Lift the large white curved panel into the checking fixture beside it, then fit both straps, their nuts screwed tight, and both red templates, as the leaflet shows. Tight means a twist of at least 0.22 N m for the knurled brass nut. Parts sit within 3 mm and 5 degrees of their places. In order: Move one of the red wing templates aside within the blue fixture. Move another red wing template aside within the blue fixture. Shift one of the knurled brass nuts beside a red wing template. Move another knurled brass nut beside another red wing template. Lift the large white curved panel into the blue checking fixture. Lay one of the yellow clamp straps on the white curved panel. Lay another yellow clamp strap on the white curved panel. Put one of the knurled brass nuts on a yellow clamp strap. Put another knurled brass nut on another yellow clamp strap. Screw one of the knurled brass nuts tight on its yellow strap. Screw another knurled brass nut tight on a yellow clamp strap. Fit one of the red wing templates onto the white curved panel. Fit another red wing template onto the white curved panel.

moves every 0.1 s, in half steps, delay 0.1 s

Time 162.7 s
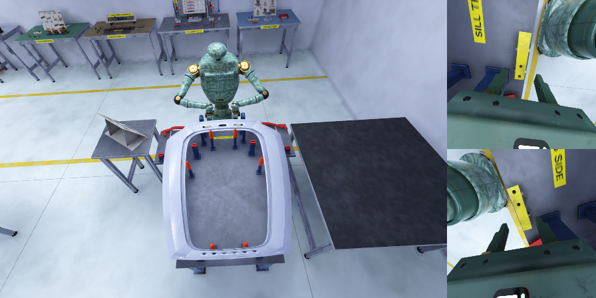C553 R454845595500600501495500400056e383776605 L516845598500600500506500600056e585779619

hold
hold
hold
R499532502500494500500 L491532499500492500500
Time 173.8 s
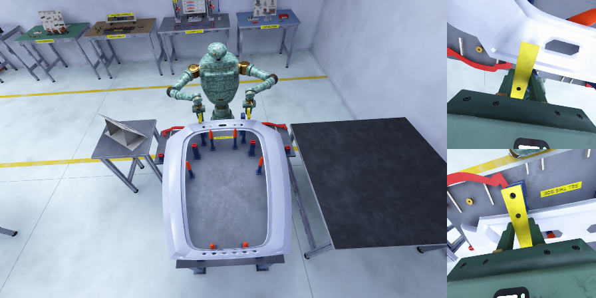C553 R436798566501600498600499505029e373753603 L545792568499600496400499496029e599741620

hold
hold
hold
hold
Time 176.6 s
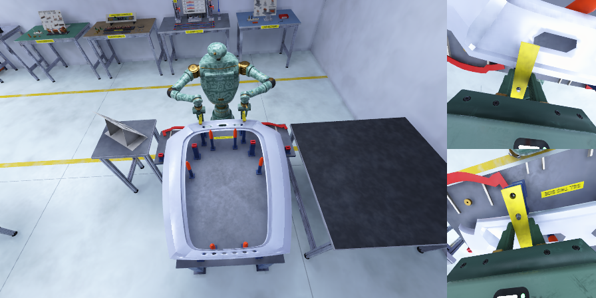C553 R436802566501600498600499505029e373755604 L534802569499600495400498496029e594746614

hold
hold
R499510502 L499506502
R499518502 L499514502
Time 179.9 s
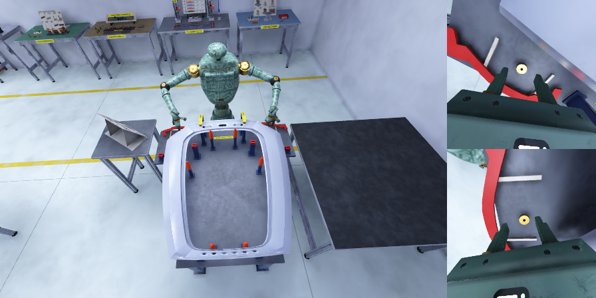C553 R375846574500600501522501403055e350761635 L602847577500600501408500462055e610759641

hold
hold
hold
hold
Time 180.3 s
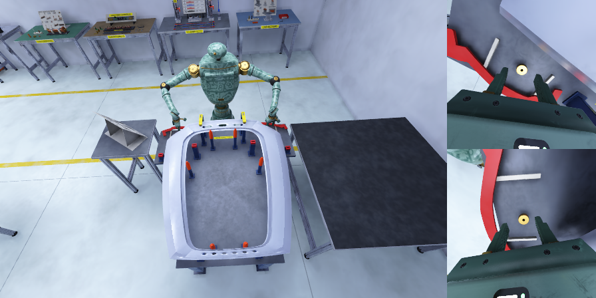C553 R375846574499600500522500402055e350761635 L602847577500600500408500461055e610759641

hold
R502498501
R503498499 L497500501
hold
hold
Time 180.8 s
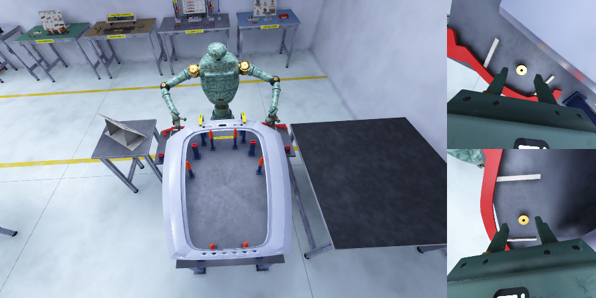C553 R376846574499600500522500403055e350761635 L602847577500600500408500461055e610759641

L500498500
hold
R491516499 L497516505
R477546496 L488546516
R469566494501500498500 L483564522
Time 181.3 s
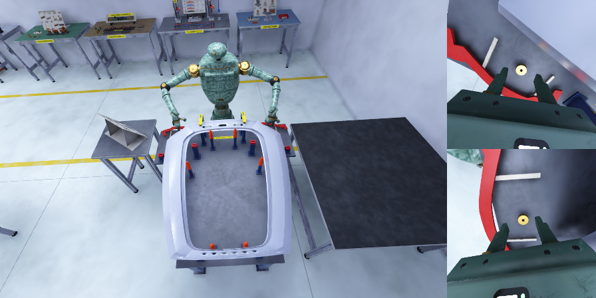C553 R375849574499600500522500403055e350761635 L601850578500600500408500461055e610759641

R469568494 L486562520
R477554496 L490550513
R488540500 L496536507
R497528501 L501526503
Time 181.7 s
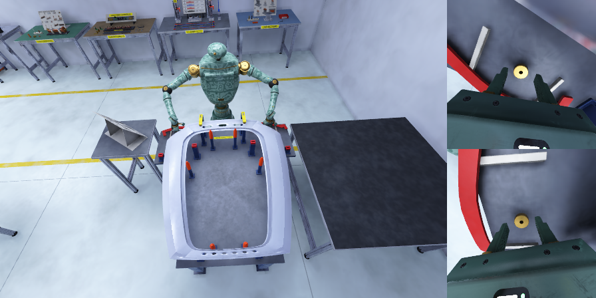C553 R369862572500600501522500402055e353768633 L598862581500600500408500461055e608765640

R500526500 L499524502
R500520500 L500518500
L500508500
hold
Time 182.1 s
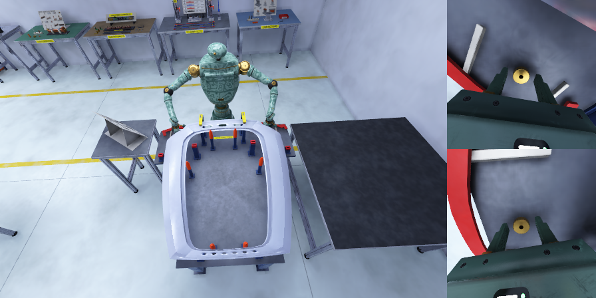C553 R369867573500600500522500402055e355771631 L598867581500600500408500461055e606768639

hold
R500498500500500500460 L500500500498500499460
R500500500500500500460 L500500500498500499460
R500500500500500500460 L499498502500500500460
R499500502500500500490 L499498502500500500490
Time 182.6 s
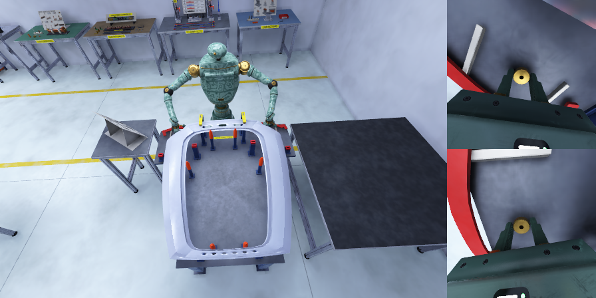C553 R369867572500600500522500402031e355771631 L598867581500600499408500461033e606768639

R499500502500500500490 L500498500500500500490
R499500502500500500490 L500498500500500500490
L500498500
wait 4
R500472500 L500472500
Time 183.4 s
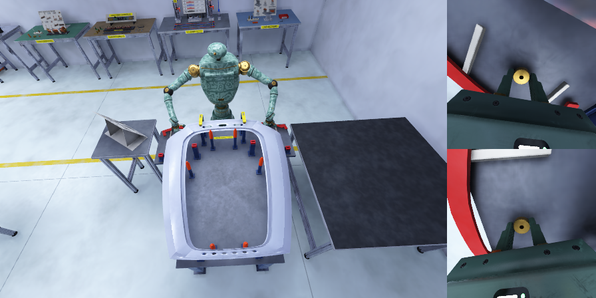C553 R369867573500600500522500402032e355771632 L598867581500600500408500461033e606768639

R502446501500498500500 L499444502500498500500
R509432501500492500500 L497424505503496499500
R517434503499484502500 L493420512507490500500e518456513
R530438504496462502500 L486410520513480501500
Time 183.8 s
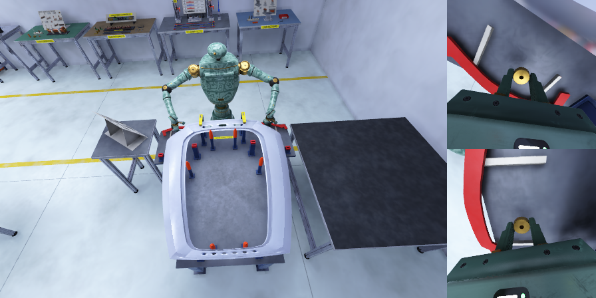C553 R370856573500600500526500403032e352766634 L598855582501600500409501459033e609763642

R544442504496438502500 L480402528521470500500
R553442505495426504500 L466402527522466499500
R554442503495426504500 L454406515517466498500
R554444503495426504500 L439412502511470497500
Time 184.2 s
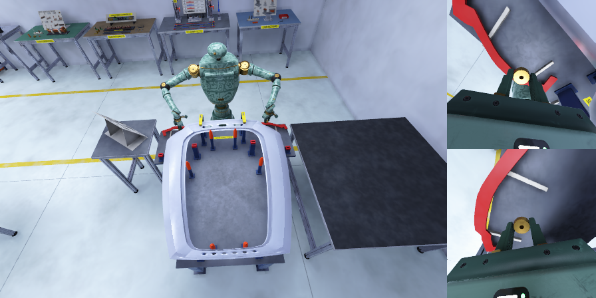C553 R379843574497600495565498424032e349761636 L593835587500599512419507442033e612754644

R555444504496426502500 L428416489506472497500
R554444503499426502500 L420422482504474498500
R553444505502426501500 L418424478501472498500
R554444503504426500500 L418424474497470498500
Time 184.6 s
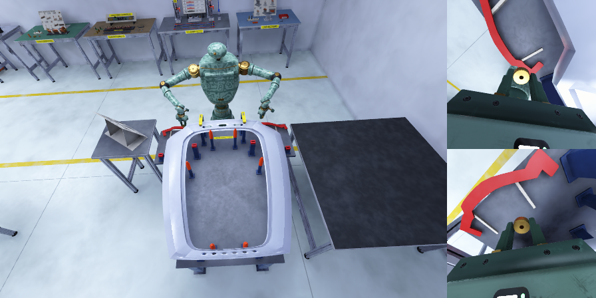C553 R390832575499600491595498469032e349758636 L578818584500599516433512427033e611749640

R554442503504426500500 L418424469490466497500
R554438503504426500500 L419426468488464497500
R553436505503426502500 L420426466486464497500
R554432503503426502500 L420426466486464497500
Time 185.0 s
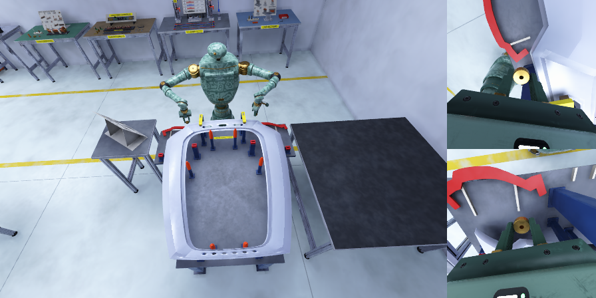C553 R402819575502600493597499523032e350757632 L561803578499600509453507412033e607744631

R555428504505426503500e518482460 L425434466486464497500
R557424505505426503500 L447462476489474498500
R558420503505426503500 L472492489496488500500
R560416504506426506500 L490506497497496501500
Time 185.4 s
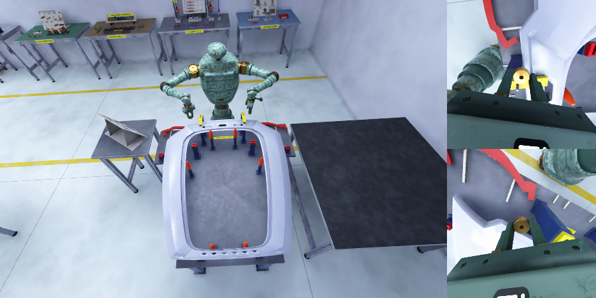C553 R413804576503600497571501571032e354754624 L547792572500600501473501404033e601737622

R555422504504430505500
R540454502503450502500
R520490502502474501500 L499498502500500500500
R506504501502490501500
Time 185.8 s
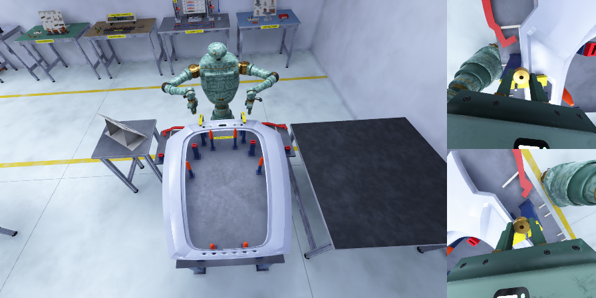C553 R423792577500600500535500594032e360749615 L547793572500600500474500403033e600737621

hold
hold
hold
hold
R499500502
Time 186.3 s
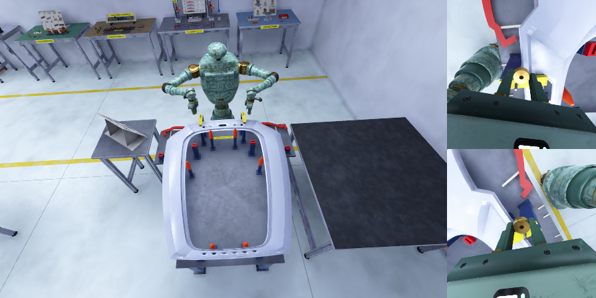C553 R423792577500600500532500595032e361750614 L547793572500600500474500403033e600737621

hold
R499500502
hold
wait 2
R520498493 L480496507
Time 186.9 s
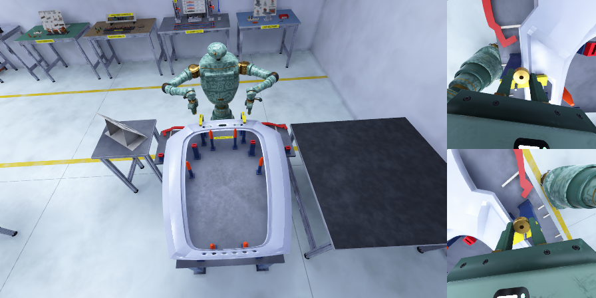C553 R423793577500600500532500595032e361750614 L547793572500600500474500403033e600737621

R541496484 L461496512
R549496479 L452498516
R548496481 L453498514
R537500487 L461500512
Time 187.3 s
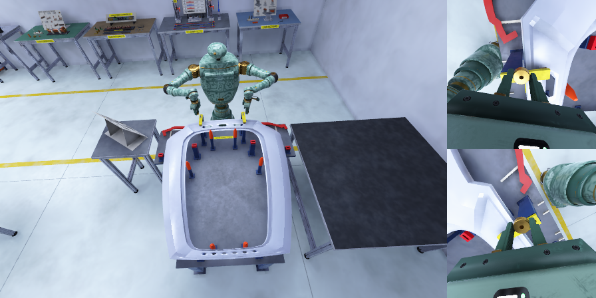C553 R429792574500600501532500595032e366750608 L540793574500600500474500403033e598736619

R528504491 L473504510
R515506495 L487508506
R505508499 L496508502
R499508502 L499508502
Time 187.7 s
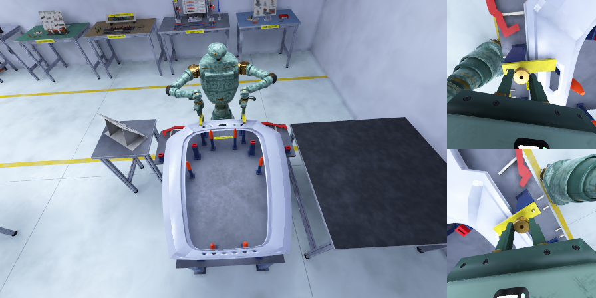C553 R435793572500600500532500595032e371750604 L534794576500600500474500403033e595736616

R499508502 L500508500
L500506500
hold
R499498502
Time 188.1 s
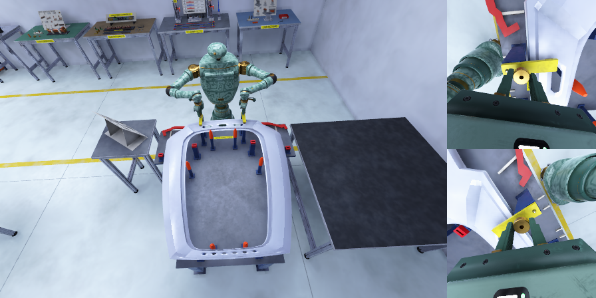C553 R435795572500600500532500595032e371752604 L534795576500600500474500403033e595737616

hold
R499500502 L502500501
R499506502 L502506501
R500514500 L500514500
R500518500 L500518500
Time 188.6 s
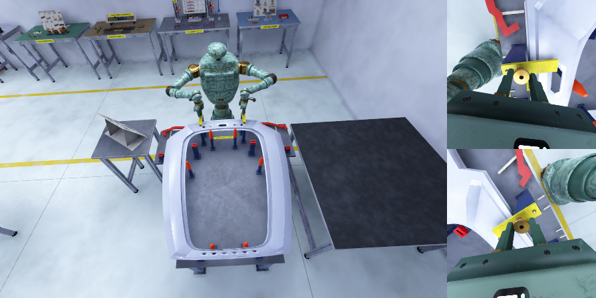C553 R435795572500600500532500595032e371752605 L534796576500600500474500403033e595737616

R499516502 L502516501
R499510502 L502510501
hold
hold
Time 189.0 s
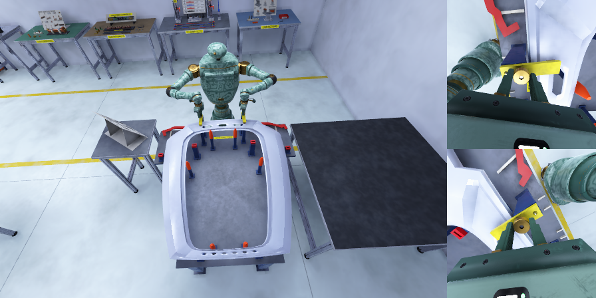C553 R436798572501600500532500595032e371754605 L534798576500600500474500403033e595739616

R499502502500550500500 L500502500501548498500
R499500502500598500500 L501500498501596498500
R499500502497620501500 L500500500500618500500
R499500502497620501500 L500500500500620500500
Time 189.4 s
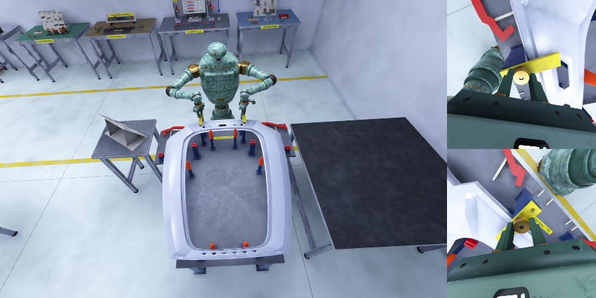C553 R436798572500600500562499578032e371751605 L534799576500600500444500417032e595741615

R500500500497620501500 L500500500501620498500
R500500500497620501500 L500500500501618498500
R500500500497620501500 L500500500501618498500
R500500500497620501500 L499500502501620498500
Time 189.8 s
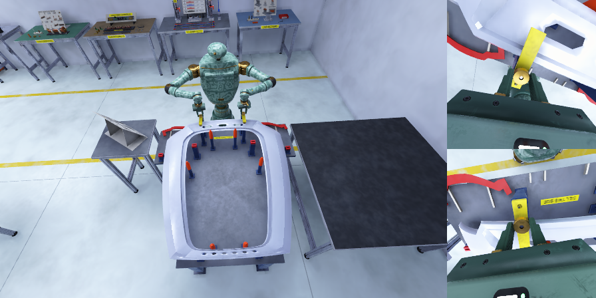C553 R436798572501600500600499504032e370745605 L534799575499600500401499489032e595746615

R498500499498620499500 L501500503501620498500e494532499
R498500499498620499500 L502500501501620498500
R498500499497620501500 L502500501501620498500
R498500499499622502500 L502500501499620497500
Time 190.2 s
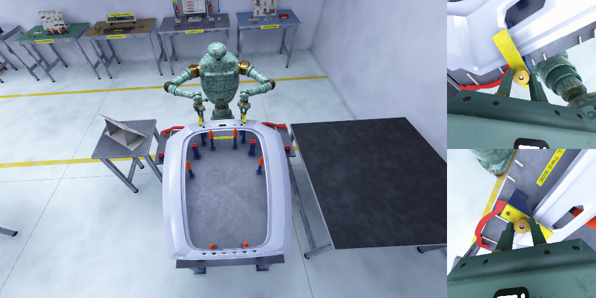C553 R436798572501600500568500426032e370740604 L533799576499600500428499569032e594752615

R498500499500622500500 L503500502499620497500
R498500499498620499500 L503500502499620497500e492534502
R496500500497620501500 L503500502499620497500
R496500500499620502500 L504500500498620499500
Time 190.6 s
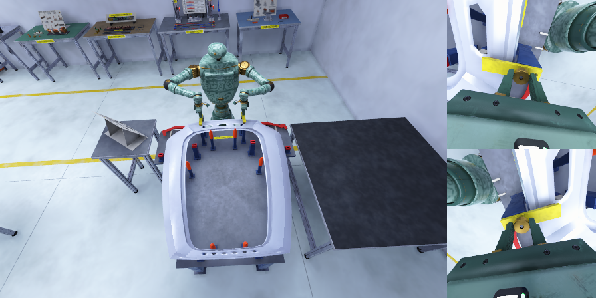C553 R437798572501600500487500401032e371734604 L533799576500600501506499600032e593757616

R496498500499620502500 L504500500500620500500e489534503
R497498501499620502500 L504500500499620497500
R497498501499620502500 L503500499498620499500
R496498502497620501500 L503500499500618500500e499508502
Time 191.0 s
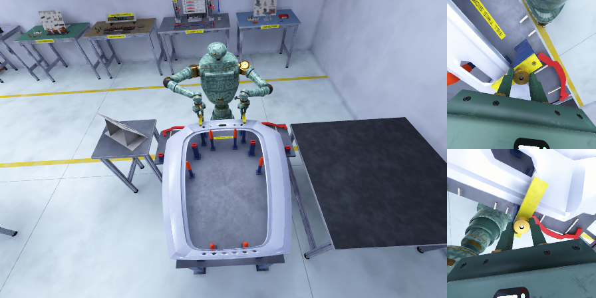C553 R436798571501600500416501446032e372729604 L533799576500600501581500559032e590764616

R496498502497620501500 L504500498500618500500e503496499
R498498503500620500500 L504500498500620500500e504496500
R498498503500622500500 L504500498500620500500
R498498503500620500500 L504500498500620500500e499504502
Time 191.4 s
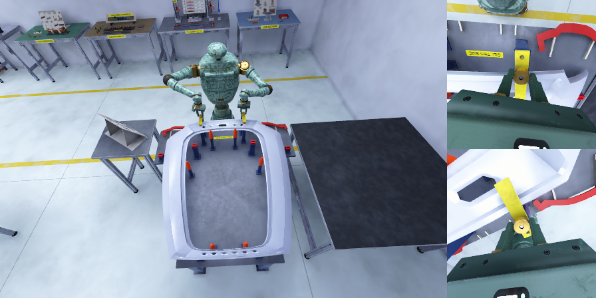C553 R436799571500600500404500529032e374723604 L534799576500600501597500477032e590765616

R498498503498620499500 L502500497500620500500e502498501
R501498503498612499500 L501500498500610500500e502494501
R501498503500572500500 L501500498500570500500
L501500498500528500500
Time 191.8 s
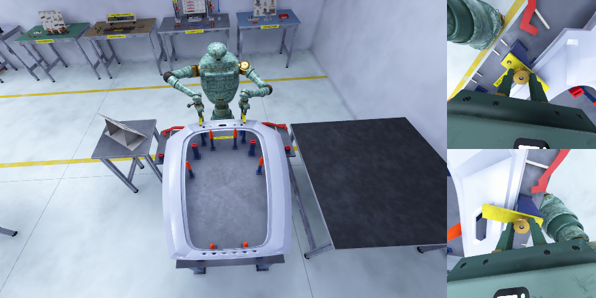C553 R435799572500600500459500591032e376716605 L534799576500600500547500412032e590765616

hold
hold
R500498500500500500514 L500500500500498500514
hold
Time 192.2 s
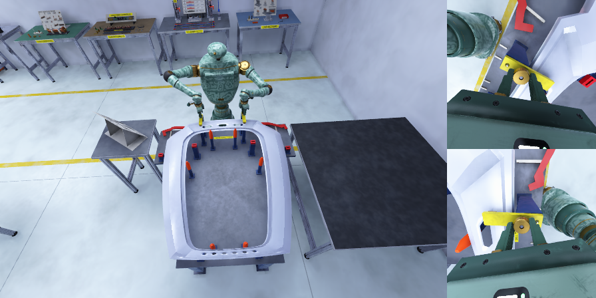C553 R435799572500600500471500596032e377715605 L534799576500600500536500407032e590765617

L500500500500500500500
hold
R501500503500492500500 L499500502500492500500
R501500503500452500500 L497500501500452500500
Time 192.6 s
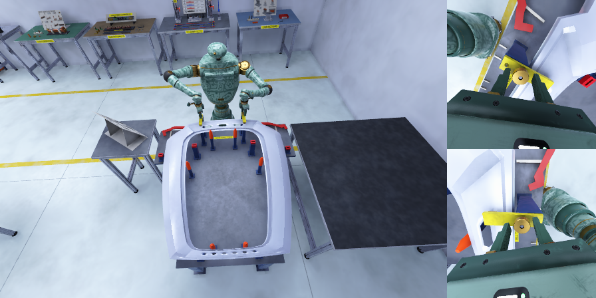C553 R435799572500600500471500596046e377715605 L534799576500600500536500407046e590765617

R501502503500408500500 L497500501498408499500
R502502501501386498500 L500498500498384499500
R502500501502382501500 L500498500499380502500
R500500500502380501500 L500498500499380502500
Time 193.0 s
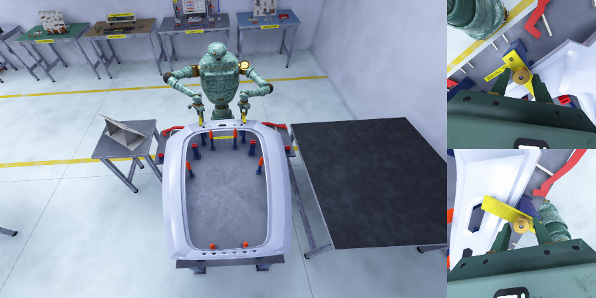C553 R436799572500600500425500566046e375720605 L534799576501600500579500439046e592760616

R499500502502380501500 L499498502500382500500
R499500502500380500500 L499498502500380500500
R499500502500382500500 L500498500498382499500
R500500500502382501500 L502498501497380501500e504478500
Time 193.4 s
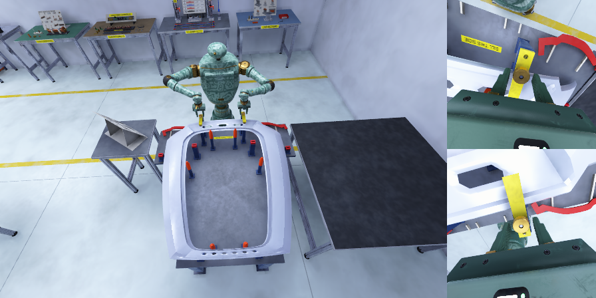C553 R436799572500600500401500485046e372726604 L534799576500600500598500522046e594753616

R500498500502382501500 L501498503499382502500
R502500501502380501500 L499500502499382502500
R501500503500380500500 L500500500500380500500
R499500502500382500500 L500498500500380500500
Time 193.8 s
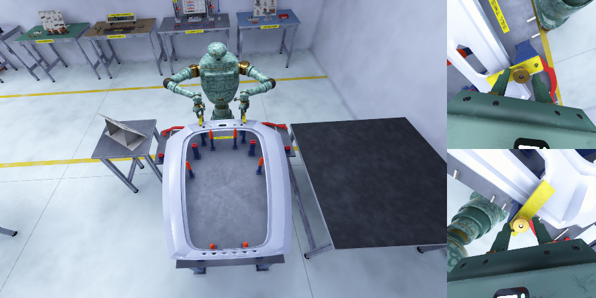C553 R436799572500600500448500415046e371732604 L534799576500600500546500589046e595748616

R499500502500380500500 L500498500500380500500
R500500500501382503500 L499498502500382500500
R500500500501382503500 L499498502499382502500
R500500500502380501500 L499498502499382502500
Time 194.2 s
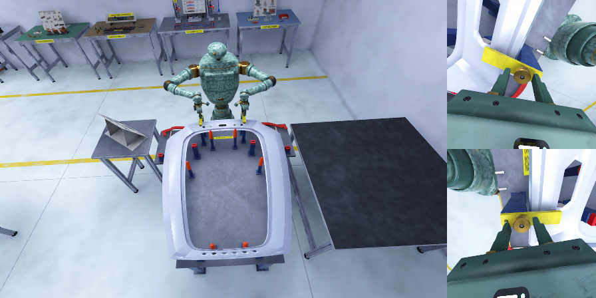C553 R436799572500600500531500405046e370738604 L534799576500600500462500592046e595742615

R499500502500380500500 L501500503500382500500
R499498502500380500500 L499500502500380500500
R499498502502380501500 L500498500500380500500
R502500501502382501500 L500498500499380502500
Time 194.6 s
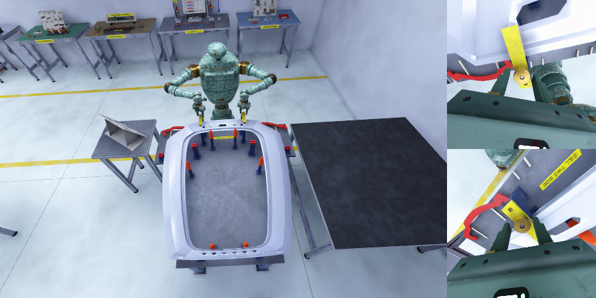C553 R436799572500600500593500463046e370744605 L534799576500600500405500531046e594737615

R502500501502382501500 L500498500499382502500
R500500500502380501500 L499498502499380502500
R500500500502382501500 L499498502500382500500
R499500502503382499500 L499500502500382500500
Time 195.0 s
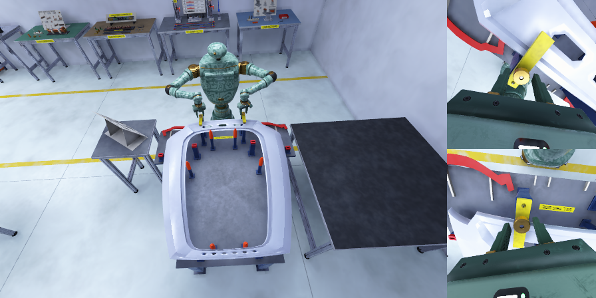C553 R436799572500600500588500547046e371749604 L534799576500600500415500447046e594731615

R501500503501388498500 L500500500500388500500
R500500500500428500500 L502498501500428500500
hold
R500500500500496500500
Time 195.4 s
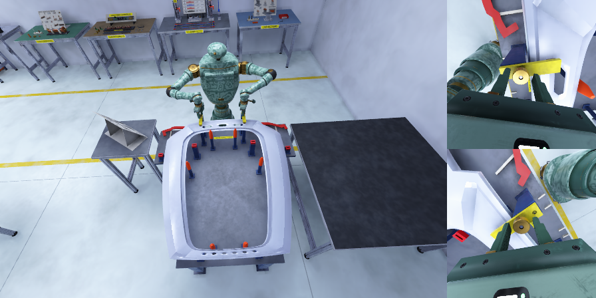C553 R436799572500600500534500594046e371754605 L534799576500600501473501404046e592726615

R501500503 L499500502
hold
hold
hold
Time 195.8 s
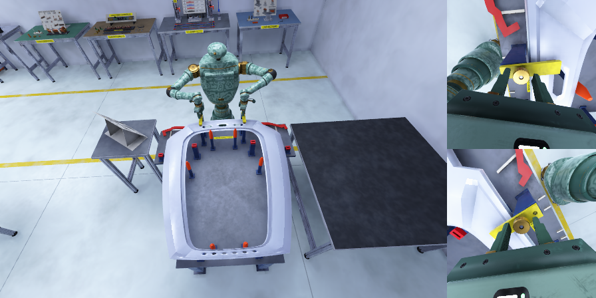C553 R436799572500600500532500595046e371754605 L534799576500600500474501403046e592726615

R500498500500500500460 L500500500500500500460
R500498500500500500460 L500500500500500500460
R500498500500500500464 L500498500500500500464
L500498500
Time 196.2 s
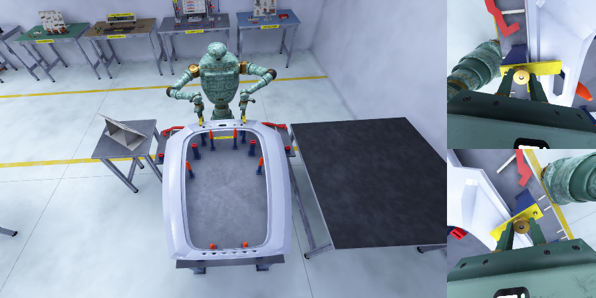C553 R436799572500600500532500595032e371754605 L534799576500600501474501403032e592726615

R500498500500526500500 L500498500499526502500
R500500500498572499500 L500498500500572500500
R500500500497608501500 L500498500500606500500
R500498500497618501500 L500498500500616500500
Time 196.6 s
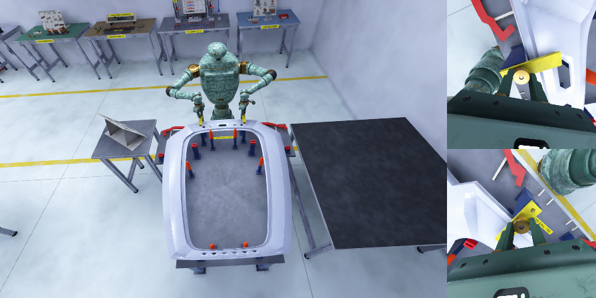C553 R436799572501600500562500579032e371753605 L534799576500600500443500418032e593727615

R500498500497618501500 L500498500500618500500
R498498499497620501500 L500498500500620500500
R498498499497620501500 L500498500500620500500
R498498499497620501500 L502498501500620500500
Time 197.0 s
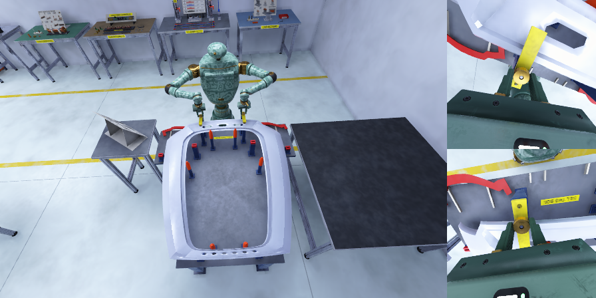C553 R436799572501600501600499503032e371747604 L534799576500600500401500489032e594733615

R498498499497620501500 L502498501500620500500e505532503
R498498499497620501500 L502498501501620498500
R497498498497620501500 L502498501501618498500
R496498500497620501500 L502498501501618498500
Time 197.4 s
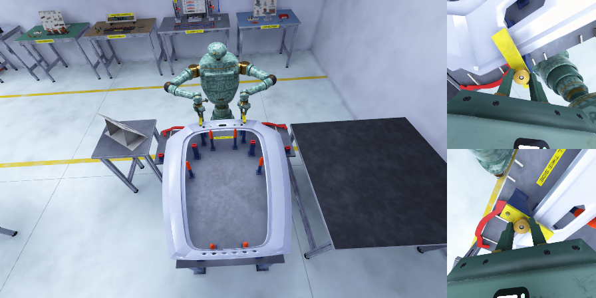C553 R436799572501600501567500426032e370741604 L533799576500600500428500569032e595739615

R496498500497620501500 L502498501501620498500
R496498500497618501500 L503498499501620498500
R497498501497618501500 L503500499501620498500
R497498501499620502500 L503500499501620498500
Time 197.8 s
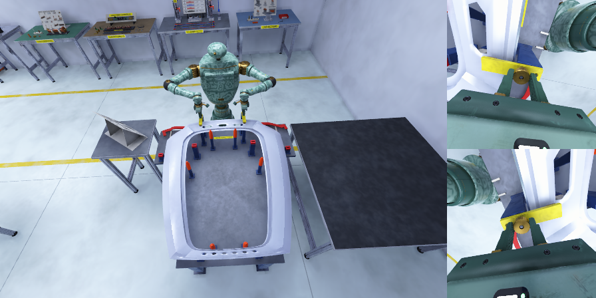C553 R436799572501600500487500401032e371736604 L533799576500600500506500600032e595745615

R496498502499620502500 L503500499501620498500
R496498502499620502500 L503500499501618498500
R496498502499618502500 L503500499500618500500
R498498503499620502500 L503500499500620500500e495534501
